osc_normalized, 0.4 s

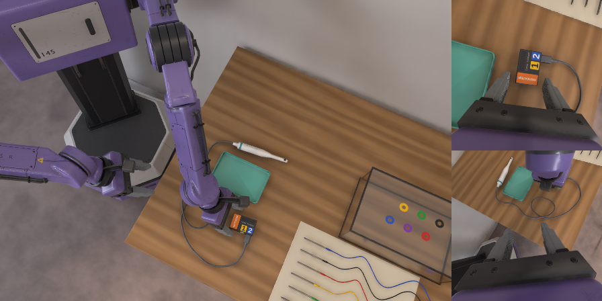R 502 56 913, 12 61 -78, 98 -20 -1, 58. L 656 240 776, 32 34 -88, 73 -68 1, 68. Camera 846 85 1866, -33 19 -93, 39 92 5

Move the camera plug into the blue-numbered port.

[0.000, 0.000, 0.000, 0.000, 0.000, 0.000, -0.24, -0.056, -0.057, 0.405, 0.000, 0.000, 0.000, -0.75]
